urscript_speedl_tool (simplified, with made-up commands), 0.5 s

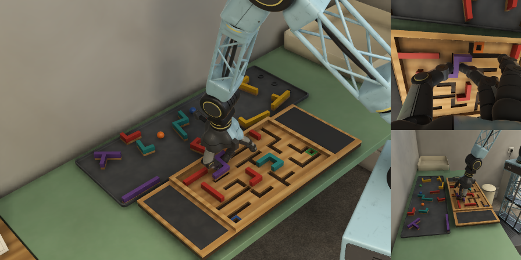R -3 1152 1335, -2 97 25, 76 -15 64, 9, tips 0 -17 176, 30 101 173, 0 15 178, -30 100 174. Base. Camera 1231, -4 61 79, 100 7 0

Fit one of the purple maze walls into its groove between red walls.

speedl(in_tool([-0.007, -0.007, 0.007, 0.01, -0.04, 0.00]), a=5)
rq_move(255)
set_thumb([0.000, 0.000, 0.000])
set_index([0.000, 0.000, 0.000])
set_middle([0.000, 0.000, 0.000])
set_ring([0.000, 0.000, 0.000])
set_base([0.000, 0.000, 0.000])
